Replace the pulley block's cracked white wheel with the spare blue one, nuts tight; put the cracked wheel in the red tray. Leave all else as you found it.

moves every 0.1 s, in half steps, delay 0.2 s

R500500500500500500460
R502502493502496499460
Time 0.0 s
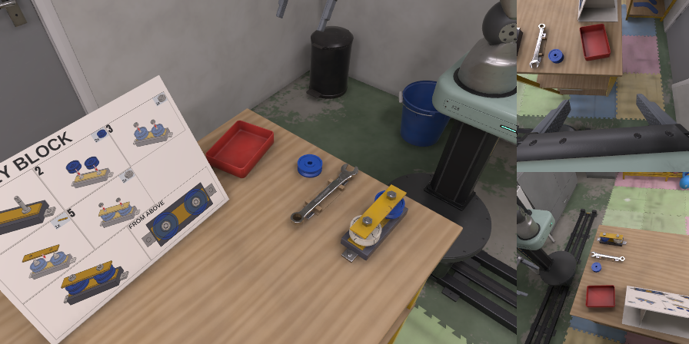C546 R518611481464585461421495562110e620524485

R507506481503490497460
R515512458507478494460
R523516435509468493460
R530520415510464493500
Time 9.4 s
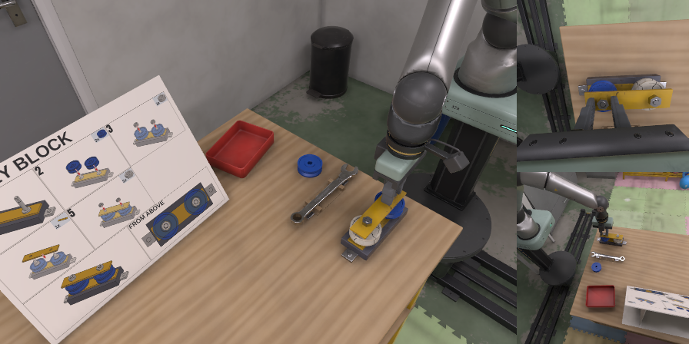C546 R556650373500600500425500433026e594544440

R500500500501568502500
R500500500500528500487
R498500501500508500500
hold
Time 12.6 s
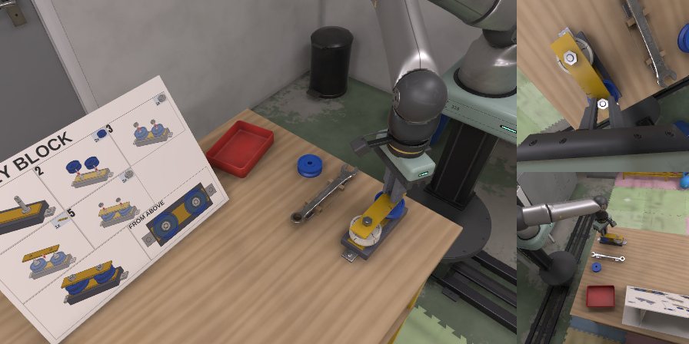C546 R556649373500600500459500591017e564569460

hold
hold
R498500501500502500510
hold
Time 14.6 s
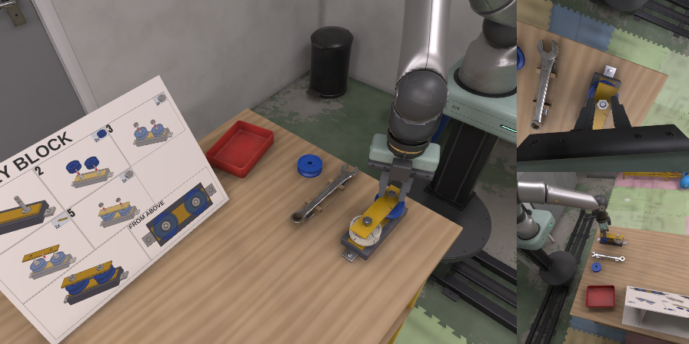C546 R556649373500600500589500455027e580552451

R498500501500612500500
R500500500500612500500
R502500499500612500500
R500500500500612500500e526490482
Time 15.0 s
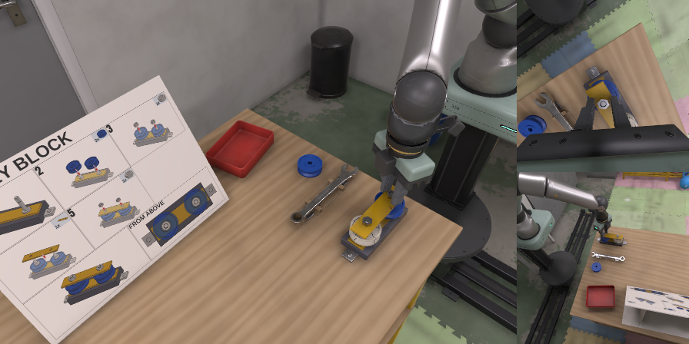C546 R555649373500600500524500403027e586548446

R498500501500612500500
R500498500500612500500
R502500499500612500500
R500500500500612500500e524492483
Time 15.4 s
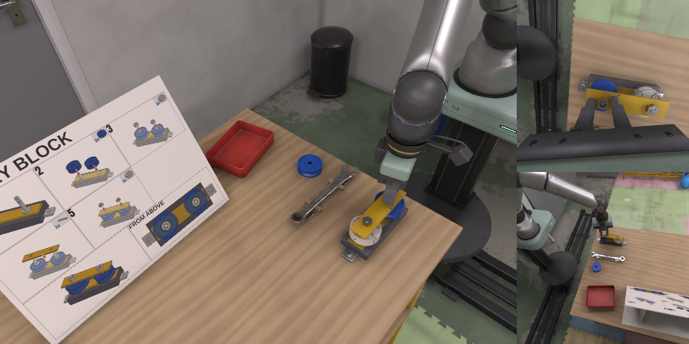C546 R556649373500600500441500419027e592545441

R500500500501604502500
R498500501501568502500
R500500500500528500487
hold
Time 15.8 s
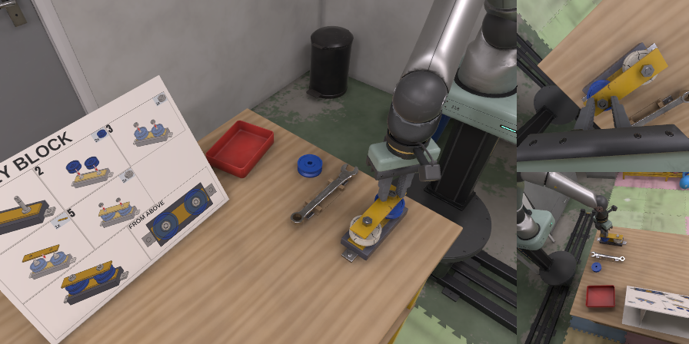C546 R556649372500600500401500485027e598543437

hold
R500500500
R500500500500492500500
R500500500500452500496
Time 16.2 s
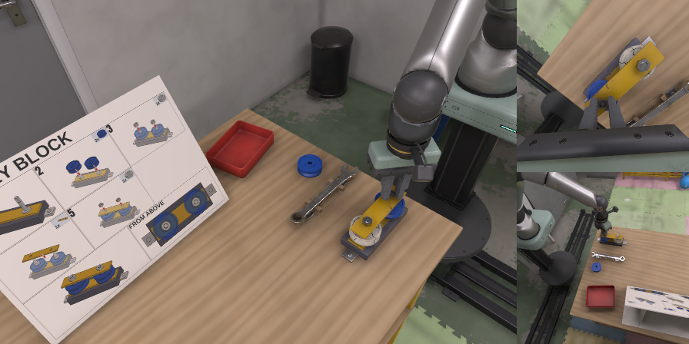C546 R556649373500600500400500492017e599543436

R500500500500408500500e476504519
R500500500500390500500
R500500500500388500500
R500500500500388500500e471510523
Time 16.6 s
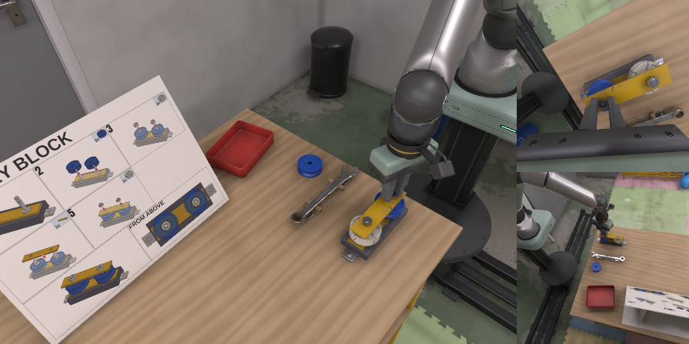C546 R556649373500600500415500447016e596543438

R501500502500388500500
R501500502500386500500
R501500502500386500500
R501500502500388500500e467518524
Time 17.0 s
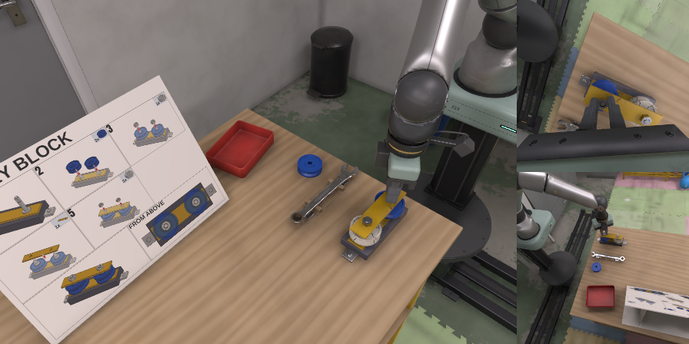C546 R556649372500600500486500401016e591545443

R501500502502388499500
R501500502502386499500
R501500502502386499500
R501500502500388500500e467524522
